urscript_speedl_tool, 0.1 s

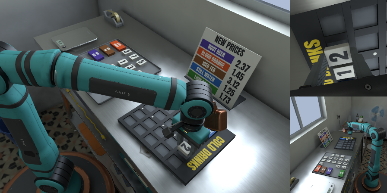R 136 679 446, 0 100 0, -67 0 74, 43. Camera 730, 0 70 71, 100 0 0

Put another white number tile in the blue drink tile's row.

speedl(in_tool([0.004, 0.003, 0.053, 0.00, 0.00, 0.00]), a=5)
rq_move(179)
